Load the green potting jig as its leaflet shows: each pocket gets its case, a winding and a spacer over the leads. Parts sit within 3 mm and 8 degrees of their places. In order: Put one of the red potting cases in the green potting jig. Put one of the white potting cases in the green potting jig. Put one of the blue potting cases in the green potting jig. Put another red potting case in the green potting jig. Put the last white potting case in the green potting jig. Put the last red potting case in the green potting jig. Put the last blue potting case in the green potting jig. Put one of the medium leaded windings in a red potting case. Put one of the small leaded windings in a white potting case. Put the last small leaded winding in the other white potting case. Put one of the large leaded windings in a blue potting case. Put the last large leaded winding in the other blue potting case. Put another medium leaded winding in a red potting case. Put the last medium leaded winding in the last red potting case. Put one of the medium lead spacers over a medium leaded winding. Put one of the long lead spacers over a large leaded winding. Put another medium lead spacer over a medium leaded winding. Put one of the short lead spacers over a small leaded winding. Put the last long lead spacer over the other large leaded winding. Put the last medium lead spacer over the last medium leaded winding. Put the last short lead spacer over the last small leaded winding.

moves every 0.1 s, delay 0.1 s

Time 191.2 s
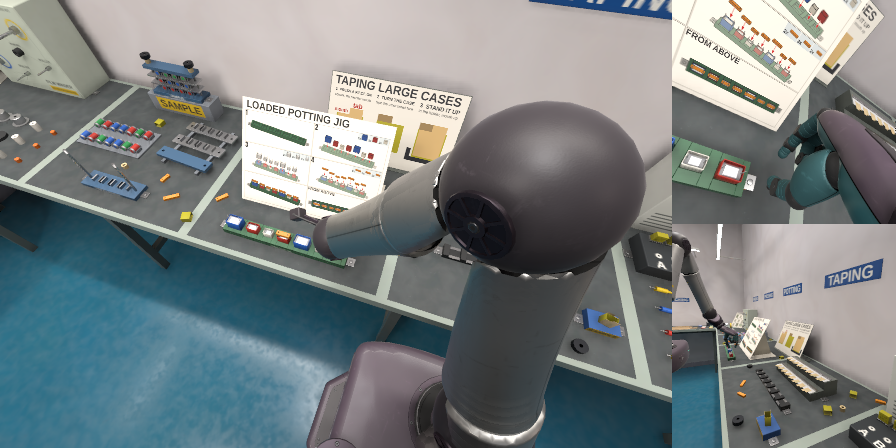C557 R517660340500600501552499585013t515527625i516566626m506544574r490540566l479539559e531532277 E520557

R570500477500507500500
R570499476499507500500
R570499476499508500500
R570500477500508500500
R570500477500508500500
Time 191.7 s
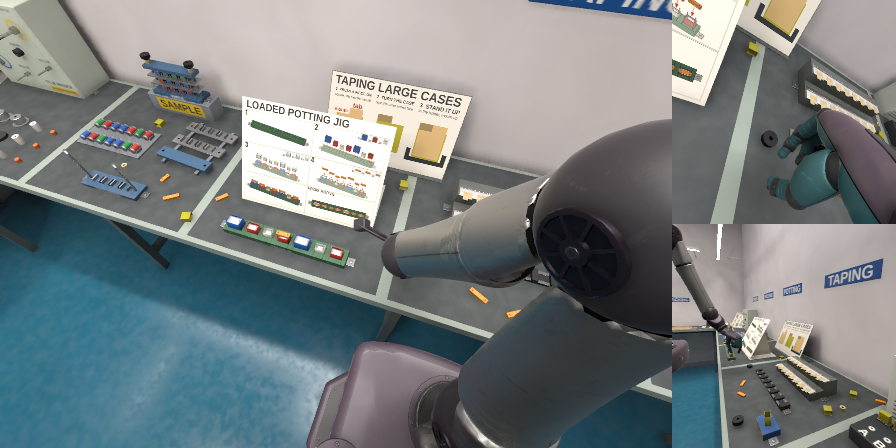C557 R549660330500600500562500578013t515527625i516566626m506544574r490540566l479539559e540529268 E520557

R570500477500508499500
R570499477500508499500
R569502478500508499500
R567508478500508500500
R558518480499507500500
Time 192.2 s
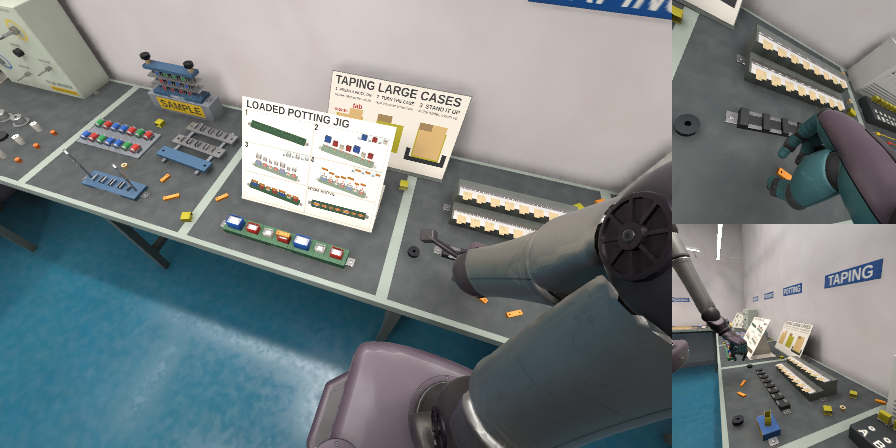C557 R580661320500600500571500570013t515527625i516566626m506544574r490540566l479539559e548528267 E520557

R543530485
R526535491
R512532496
R504522498501500500500
R501511499
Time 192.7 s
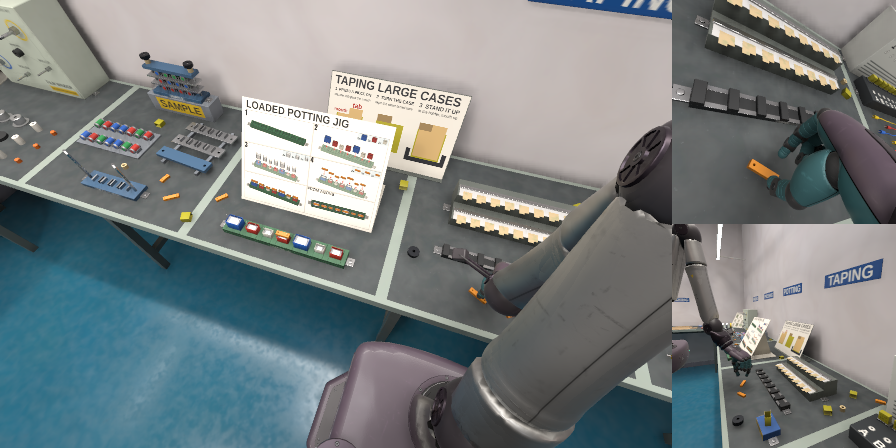C557 R591674316500600499574501567013t515527625i516566626m506544574r490540566l479539559e563535283 E520557

R500504499
hold
hold
hold
R500507499
R500514499t500506500i500493500
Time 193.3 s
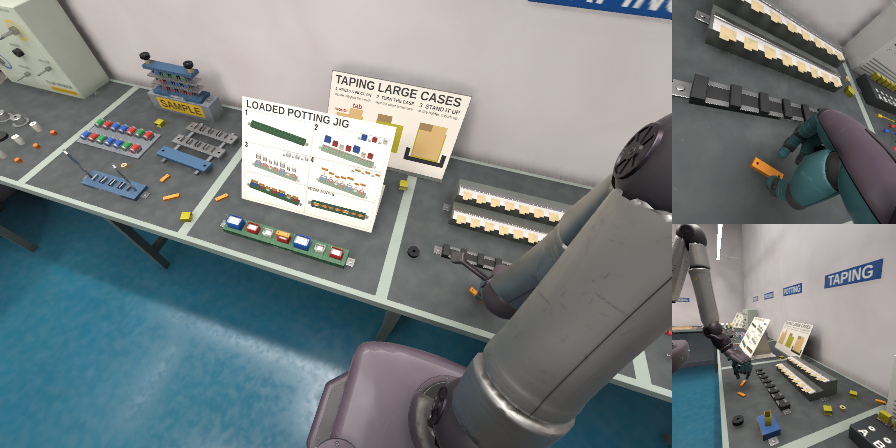C557 R592675316500600500574500567013t515527625i516566626m506544574r490540566l479539559e565537285 E520557

R500518499
R500517499t500506500i501492500
R499511499t500505500i501493500
Rt500505500i501493500
Rt500503499i500497499
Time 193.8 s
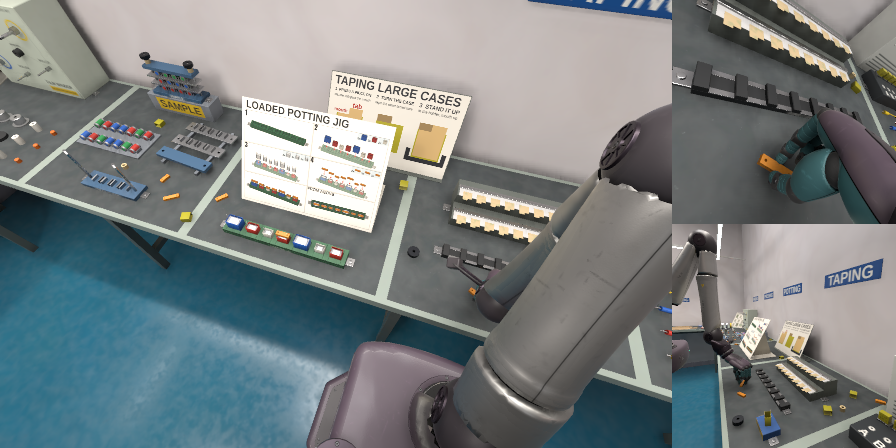C557 R592681316500600500574500567002t515533625i516557627m506544574r490540566l479539559e569542292 E520557

Ri500497498m500499499r500500499l500500499
Rm500500498r500500498l500500498
Rm500500497r500500497
hold
R499500498
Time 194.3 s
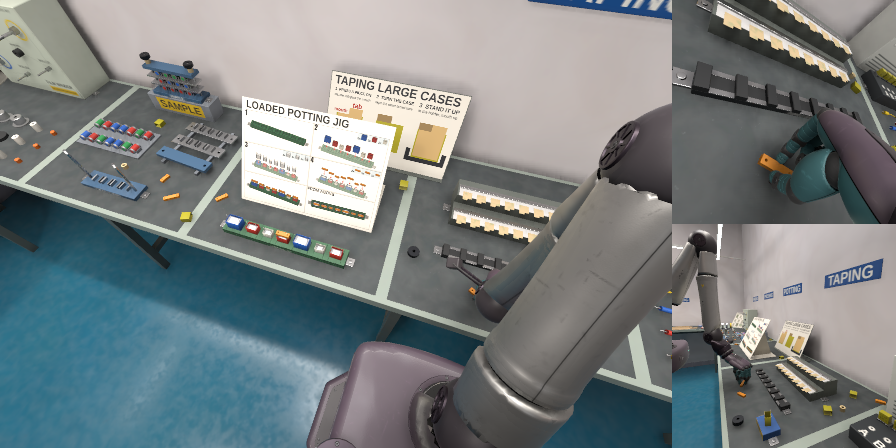C557 R592681316500600500574500567003t515533625i516557626m506544571r490540563l479539557e569542292 E520557

R499490498
R498477499
R490460502
R477451506500498499500
R456459513500495500500
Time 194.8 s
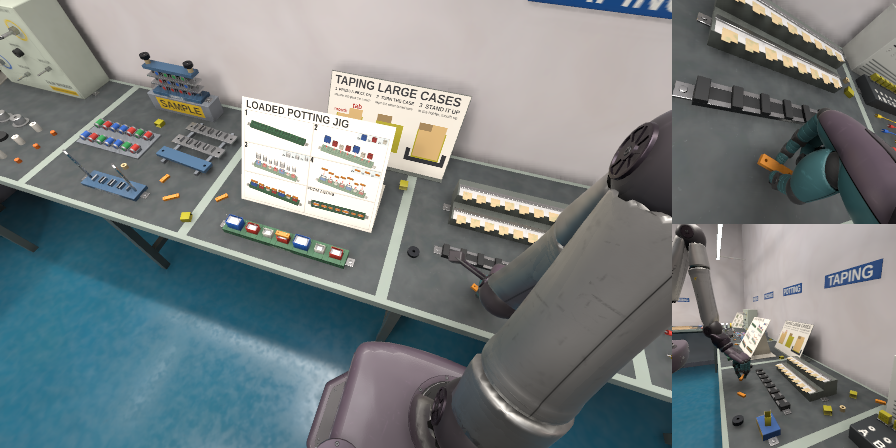C557 R588669317501600500574500568003t515533625i516557626m506544571r490540563l479539557e557533279 E520557

R439473519500492501500
R430488522499491502500
R427494522499491502500
R427497522499491501500
R426498522499491501500
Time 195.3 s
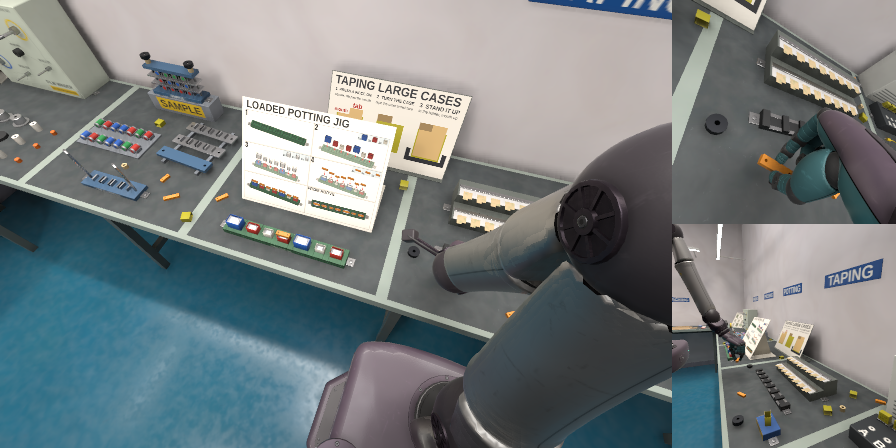C557 R559662327500600499564501577003t515533625i516557626m506544571r490540563l479539557e541529270 E520557

R427498522499491501500
R427498522499491502500
R427497522500491502500
R427498521500491501500
R427498521499491501500
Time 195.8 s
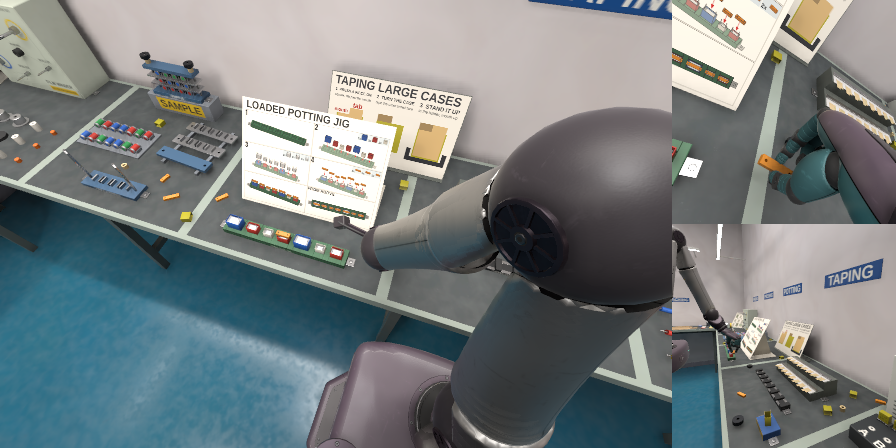C557 R525661337499600498553502585003t515533625i516557626m506544571r490540563l479539557e533532275 E520557

R427497522499491501500
R427497522499491502500
R428497522500492501500
R431499521500492501500e475517521
R437501519500493501500
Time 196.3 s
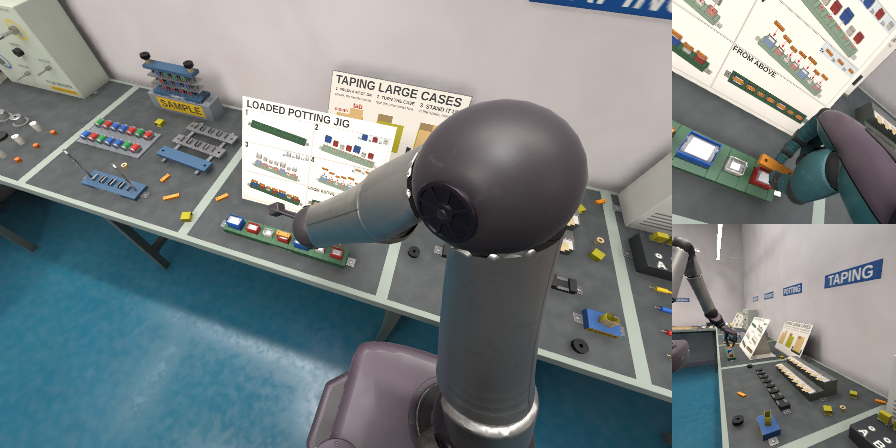C557 R492660347498600496541504591003t515533625i516557626m506544571r490540563l479539557e524538285 E520557

R451505514500494501500
R467507509500496501500
R484506505500497501500
hold
R499500499
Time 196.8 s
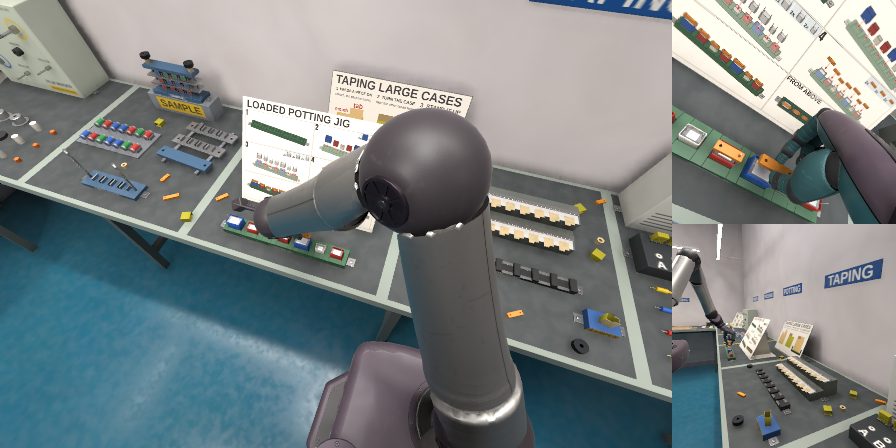C557 R478663352498600495535505594003t515533625i516557626m506544571r490540563l479539557e518543291 E520557

hold
hold
R501502500498500501500
R501505500496501501500
R501507500
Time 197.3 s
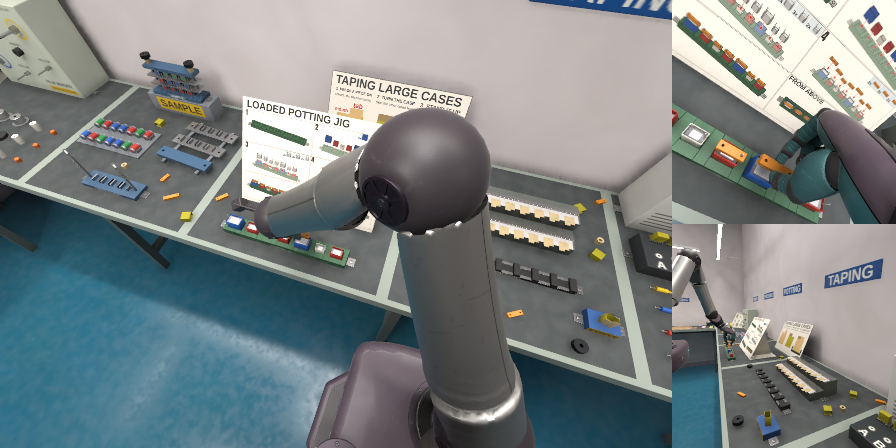C557 R478664352497600493535507593003t515533625i516557626m506544571r490540563l479539557e518544292 E520557

R501507500
R501507499
R501507499500500500500
R501508499
R501508499
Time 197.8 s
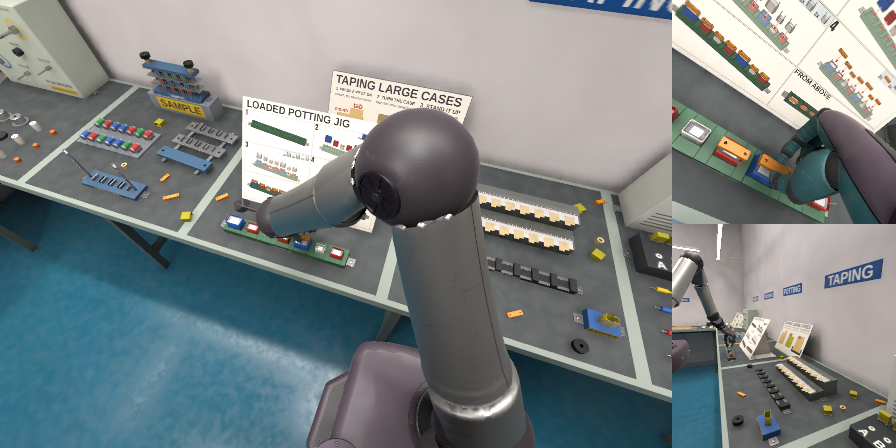C557 R478667352497600492535509593003t515533625i516557626m506544571r490540563l479539557e517545294 E520557

R501506499
hold
hold
Ri500498499l500500499
Rt500501500i500499500l500500499
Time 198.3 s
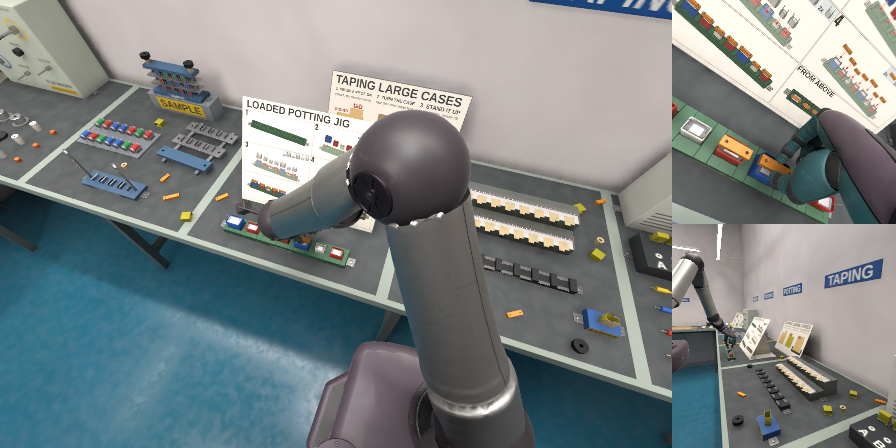C557 R478669352497600492535509593003t515533625i516557626m506544571r490540563l478539557e516546295 E520557

Rt500499500i500501500l500500501
Rt500497500i500503500l500500501
Rt500495500i499506500
Ri499508500m500500502r500500502l501500501
Rt500499500i499508500
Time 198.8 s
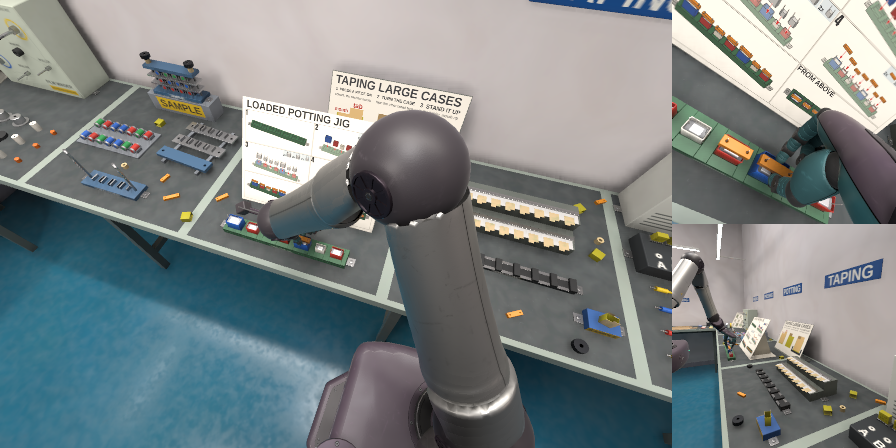C557 R478669352497600492535509593009t515528625i516560625m506544571r490540563l478539558e516546294 E520557

Rt500502499i499507500m500500502r500500502l501500502
R501497499t500499500i499506500m500500502r500500502l500500501
R504488498i500502500l500500501
R510478495
R526473489500497500500e522478478
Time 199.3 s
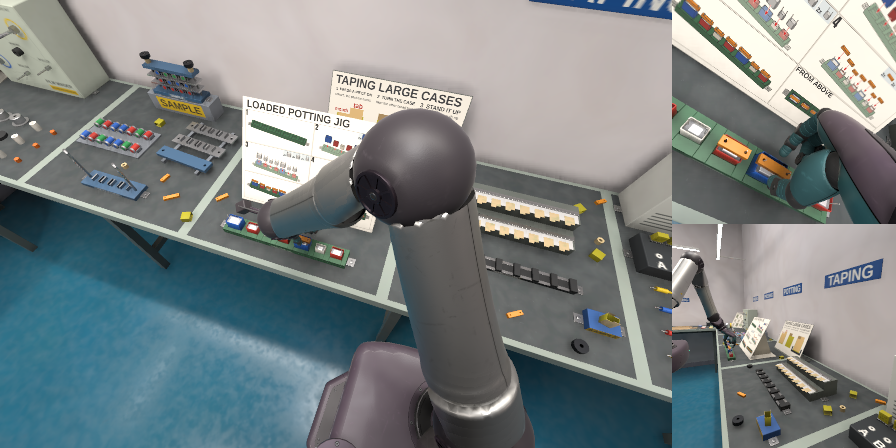C557 R479666352497600492535509593014t515527625i515568625m506544574r490540566l479539560e518544293 E520557

R544475483501494500500
R560483478501492500500
R568492475501492499500i500499500
R571498474501491499500
R572499474501491499500
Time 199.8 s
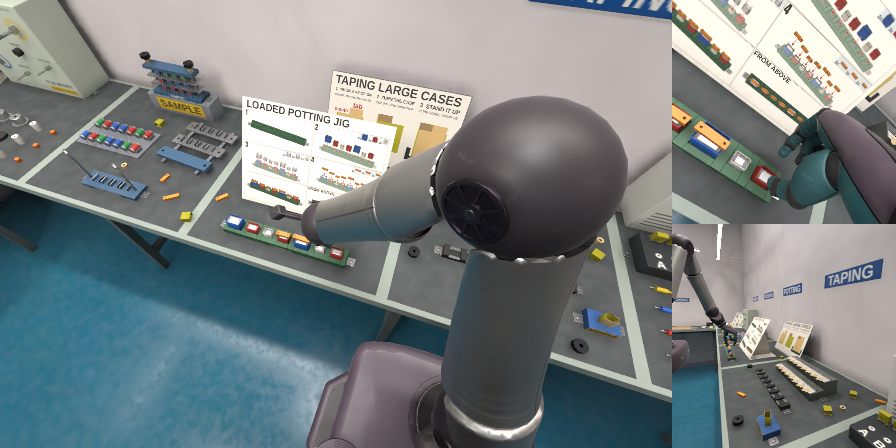C557 R504659343498600493525507597014t515527625i515567625m506544574r490540566l479539560e532533279 E520557

R570499474501492500500
R568500474501492500500
R559500476501493500500
R550501480501494499500
R543500483501495499500
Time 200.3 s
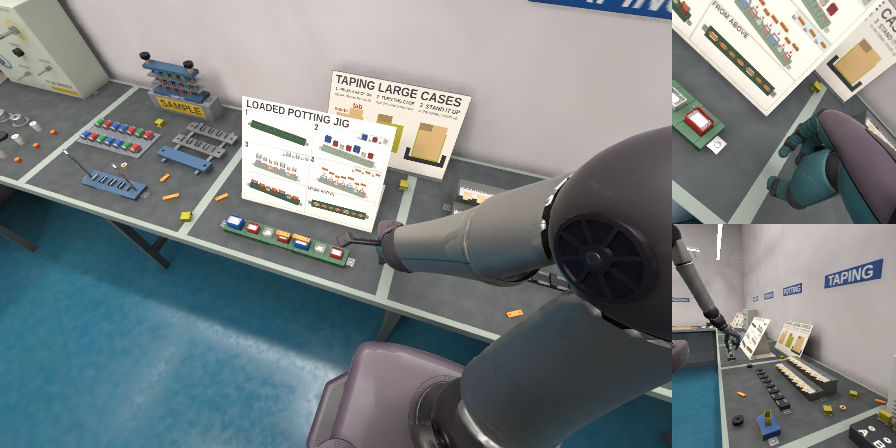C557 R532659333499600495513505599014t515527625i515567625m506544574r490540566l479539560e542528267 E520557

R540500485501495499500
R537500486500495500500
R534500487500495500500
R532500487501496500500
R532500487501496500500e520500489
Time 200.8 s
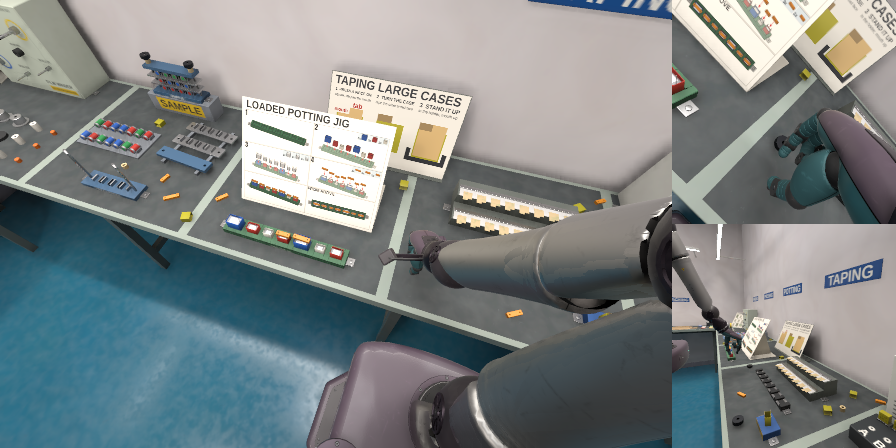C557 R548659327500600496506504600014t515527625i515567625m506544574r490540566l479539560e553527262 E520557

R533500488501496500500e519500488
R533499488500496499500e520501487
R533499487500496499500e522501486
R533499487501496500500e523502485
R534500487501496500500e524503484
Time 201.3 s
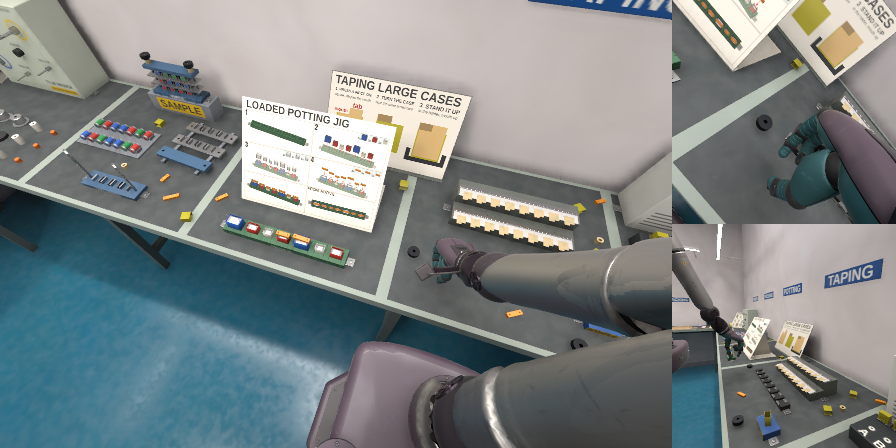C557 R563659321500600497500503600014t515527625i515567625m506544574r490540566l479539560e562528256 E520557

R536500487501496500500e524505482
R539500486501495500500e523505481
R540500485501495500500e517504486
R547500483500494500500e512503492
R557500479500493499500e514504496
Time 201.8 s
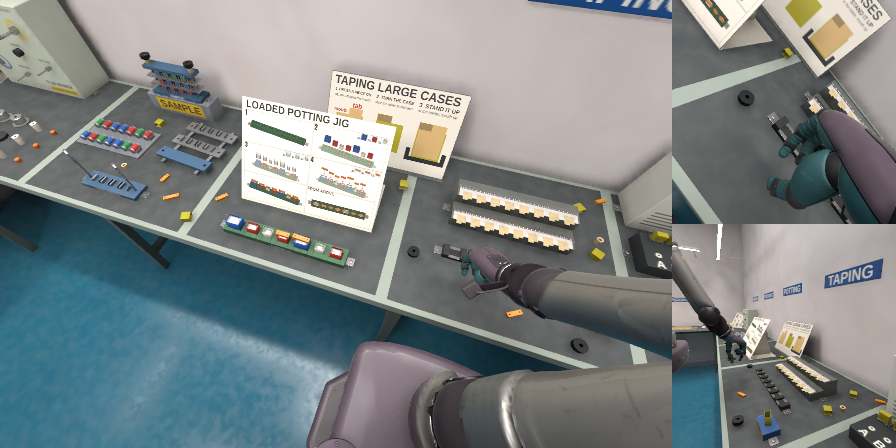C557 R580659316500600499493501600014t515527625i515567625m506544574r490540566l479539560e571530250 E520557

R565503475500491500500e524508496
R568508473501490500500e536513495
R560518475501492500500e545519494
R545530481500494500500e551525494
R527536489
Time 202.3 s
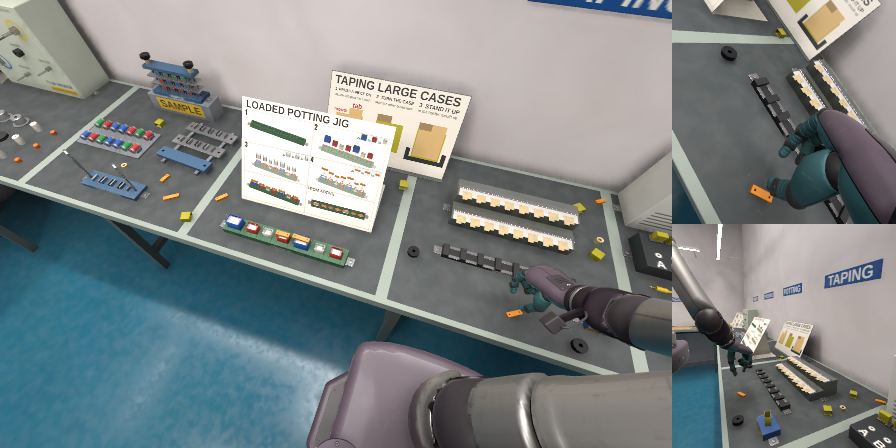C557 R607665305500600500480500598014t515527625i515567625m506544574r490540566l479539560e587537247 E520557

R513533495
R505523498500500499500
R501512499
hold
hold
